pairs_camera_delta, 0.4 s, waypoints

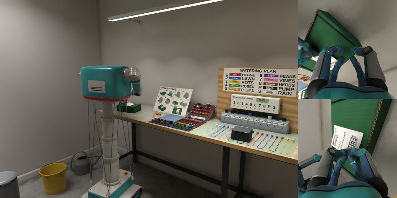R -264 43 2389, 45 58 68, -78 62 -1, 0, tips 0 -7 120, 6 0 120, 0 6 120, -6 0 119. L -289 9 2488, 3 98 19, -83 -8 55, 26, tips 0 20 123, 19 0 123, 0 -19 123, -20 0 123. Base. Camera 1454, -2 -98 -20

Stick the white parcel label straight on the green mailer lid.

R: position x=-2 y=+1 z=+0 rotation rx=-0.1 ry=-3.3 rz=-0.6 thumb thumb_x=+0 thumb_y=+10 thumb_z=-7 index index_x=-21 index_y=+0 index_z=-16 middle middle_x=+1 middle_y=-25 middle_z=-23 ring ring_x=+20 ring_y=+0 ring_z=-16 | L: position x=+0 y=+0 z=+0 grip=+1 thumb thumb_x=+0 thumb_y=+0 thumb_z=+0 index index_x=+0 index_y=+0 index_z=+0 middle middle_x=+0 middle_y=+0 middle_z=+0 ring ring_x=+0 ring_y=+0 ring_z=+0 | base forward=+0 left=+0 turn_left=+0.0
